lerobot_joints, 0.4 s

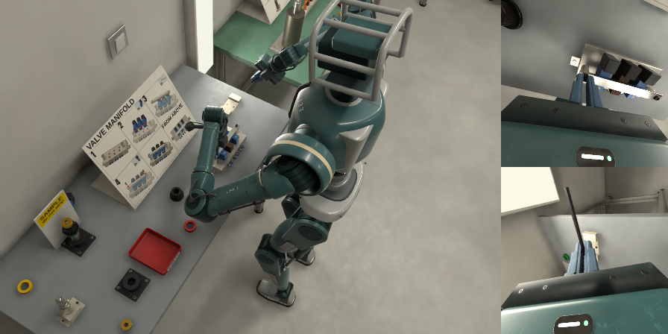R joints 62 77 -93 131 -150 55 -19, 411 -287 121, 57 4 -82, -82 -5 -58, 5. L joints 47 28 -67 109 -125 102 73, 380 85 90, -1 0 -100, 5 -100 0, 8. Torso joints 481. Base. Camera -80 877 1419, 20 -51 -84, -88 -46 7
{"right_j1.pos": 61.8, "right_j2.pos": 77.1, "right_j3.pos": -93.0, "right_j4.pos": 130.9, "right_j5.pos": -150.3, "right_j6.pos": 54.6, "right_j7.pos": -19.2, "right_grip.pos": 4, "left_j1.pos": 47.4, "left_j2.pos": 27.6, "left_j3.pos": -66.5, "left_j4.pos": 108.5, "left_j5.pos": -124.5, "left_j6.pos": 101.7, "left_j7.pos": 72.5, "left_grip.pos": 7, "t1.pos": 481.0, "forward.pos": 0.0, "left.pos": 0.0, "turn_left.pos": 0.0}

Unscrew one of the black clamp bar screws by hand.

{"right_j1.pos": 61.9, "right_j2.pos": 77.1, "right_j3.pos": -93.0, "right_j4.pos": 130.9, "right_j5.pos": -150.3, "right_j6.pos": 54.6, "right_j7.pos": -19.2, "right_grip.pos": 0, "left_j1.pos": 46.2, "left_j2.pos": 27.2, "left_j3.pos": -65.2, "left_j4.pos": 108.5, "left_j5.pos": -125.7, "left_j6.pos": 102.1, "left_j7.pos": 127.4, "left_grip.pos": 0, "t1.pos": 480.7, "forward.pos": 0.1, "left.pos": 0.1, "turn_left.pos": 0.0}
